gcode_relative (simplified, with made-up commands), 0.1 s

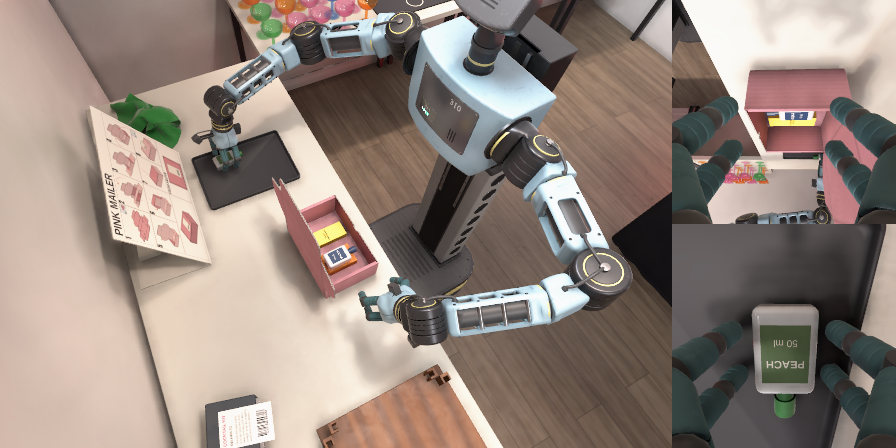R 590 -380 845, 16 1 -99, 3 -100 0, 57, tips 18 -36 131, 19 37 131, -19 36 131, -19 -36 131. L 451 270 970, -5 -57 -82, 100 -8 0, 63, tips 19 40 131, 19 -40 131, -19 -40 131, -19 41 132. Base. Camera 723 493 1886, -26 -42 -87, -86 50 2

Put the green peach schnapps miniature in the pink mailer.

T1 G91 G1 X0.0 Y0.1 Z-0.4 A0.0 B0.0 C0.0 S54.5
T1 M100 (thumb) 0.0 2.5 0.0
T1 M100 (index) 0.0 -2.9 0.0
T1 M100 (middle) 0.0 -3.0 -0.1
T1 M100 (ring) 0.0 2.9 0.0
T2 G91 G1 X0.0 Y0.0 Z0.0 A0.0 B0.0 C0.0 S64.1
